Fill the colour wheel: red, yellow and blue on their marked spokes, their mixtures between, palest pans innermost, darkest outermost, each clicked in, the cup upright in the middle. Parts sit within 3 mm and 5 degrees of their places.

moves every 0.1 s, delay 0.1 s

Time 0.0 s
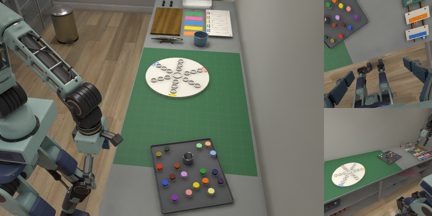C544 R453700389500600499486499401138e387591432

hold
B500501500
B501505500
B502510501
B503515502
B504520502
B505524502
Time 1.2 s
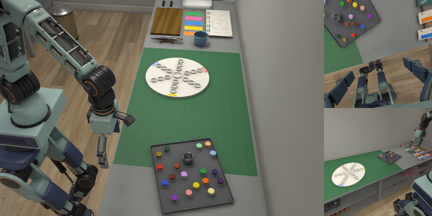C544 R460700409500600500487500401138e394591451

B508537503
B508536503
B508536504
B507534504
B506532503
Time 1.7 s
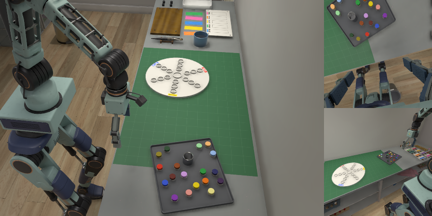C544 R468700430500600500488500401138e400591470

B506529502
B506526502
B505522502
B503518502
B502513501
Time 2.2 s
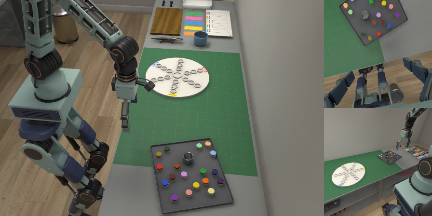C544 R473700445500600499489499401138e405591486

B502508501
hold
hold
hold
hold
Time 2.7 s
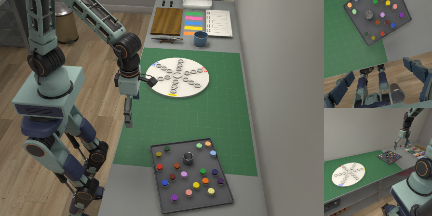C544 R474700449500600499490499401138e407591489

hold
R506505495500499500460
R513511488500499499460
R522518481500498499460
R527522476500497498460
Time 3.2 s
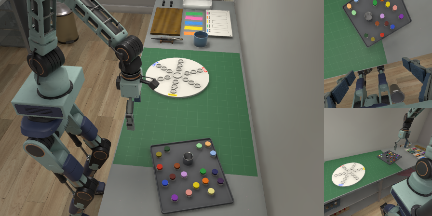C544 R477702447500600500490500400130e410592487

R532525472500497498460
R535528469500497497460
R537529469499497497460
R537529469499497497461
R537529468499496497500
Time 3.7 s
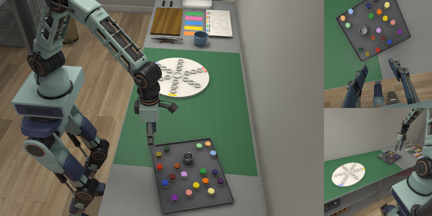C544 R492715433503600500496501400067e429602474

R536529468500496497500
R536529468500497497500
R536529468499497497500
R536530469499497496500
R535532470499497496500
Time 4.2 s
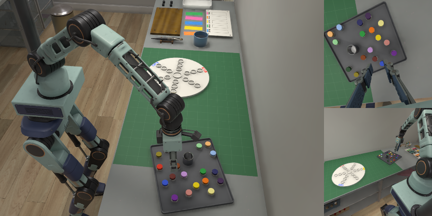C544 R514732414506600501503501400036e445623459

R527531476500497497500
R519529483
R511522491
R505515496
R502507499
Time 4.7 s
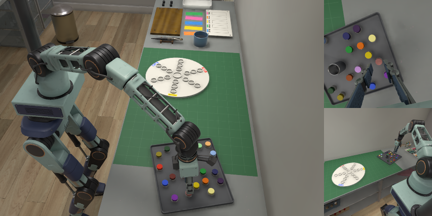C544 R526748403509600502507501400036e454645450

hold
R500500500
hold
R500502500
R499509500
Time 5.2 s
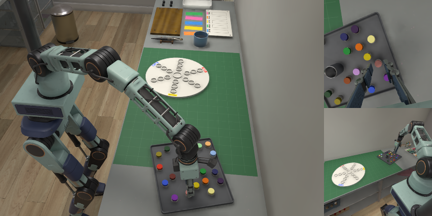C544 R527750403510599501507500400036e454646450

R498516501
R498517500
R500512500499499500482
R500507500
R500503500500500500500
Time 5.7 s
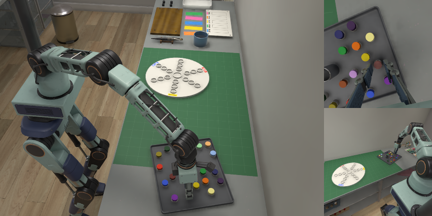C544 R526757403510599501507500400035e455649449

hold
hold
hold
R500501500500500500490
hold
hold
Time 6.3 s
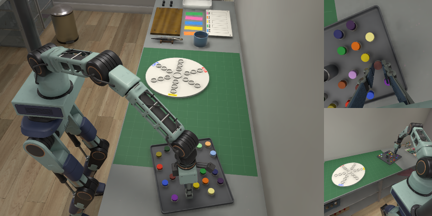C544 R526757403510599501507500400024e455650449

R500491500
R500481501
R501470507
R501468517500499500500
R502473532500498500500
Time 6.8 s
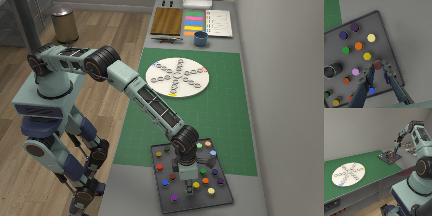C544 R526750404510599501507500400024e454645450

R502483545500497500500
R502492552500496501500
R502498553501496501500
R503500553501497500500
R502500553500497500500
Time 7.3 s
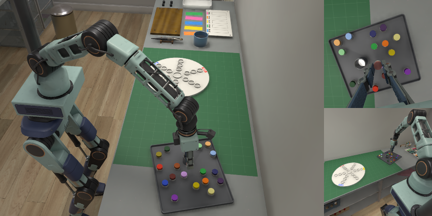C544 R528742428510599501513500401024e453629463

R502500554500496501500
R502500552501496501500
R503500553501497500500
R502500553500497500500
R502500554500496500500
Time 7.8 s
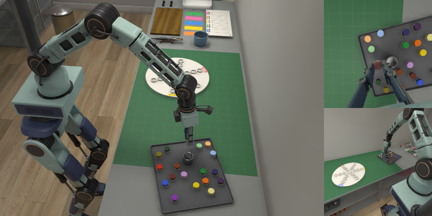C544 R529742457510599502519500402024e453622477

R502500553501496500500
R503499553501497500500
R503500553500497500500
R502500554500496500500
R502500553500496500500
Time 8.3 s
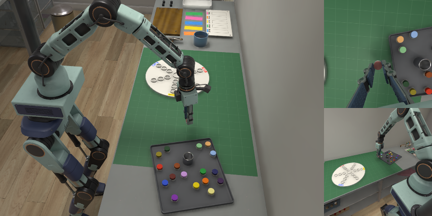C544 R531742486510599502525500403024e454619491

R502500554501497500500
R503500554501497500500
R503500552500496500500
R502500552500496500500
R502500553500497500500
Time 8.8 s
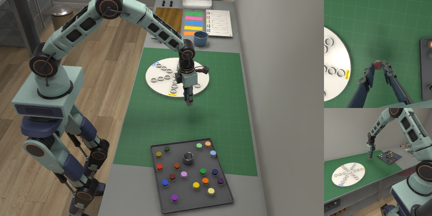C544 R533742516510599503532500405024e456620505

R503500554501497500500
R502500552501496500500
R502500553500496500500
R502500553500497500500
R502501553500497500500
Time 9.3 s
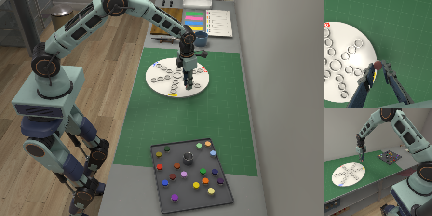C544 R534742545509599504538500408024e457625519

R503500553501496499500
R503500553501496499500
R502501553501497500500
R502503551500497500500
R503508544500497499500
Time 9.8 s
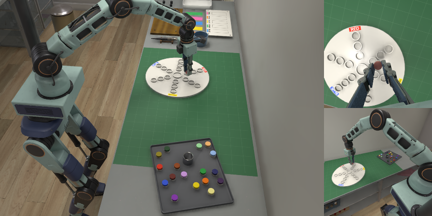C544 R536742574509599505544500410024e459635534

R502512535501498499500
R501513521501498500500
R501510509
R501506502
R501502500
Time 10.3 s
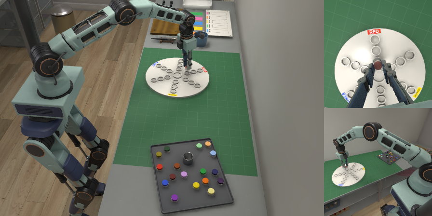C544 R537748590509599505548500412024e461648543

hold
R500500500
R500501500
R500508501
R500515503
R500514502
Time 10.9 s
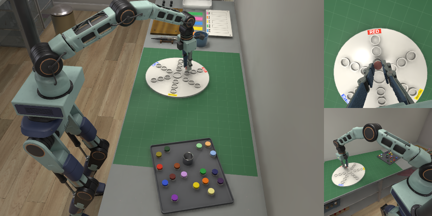C544 R537749591509599505548500412024e461649543

R500509501
R500507500
R500507500
R500507500
R500507500
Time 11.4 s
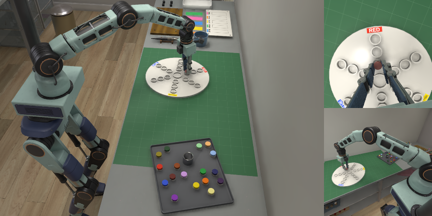C544 R537755591509599505548500412024e462652544

R500510500
R500512499
R500513499
hold
hold
R500507500
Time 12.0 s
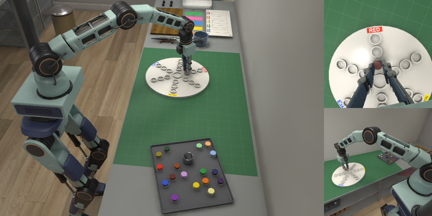C544 R537755591510599505548500412024e462652544

R500501500500500501511
R500500500
hold
hold
R500498500
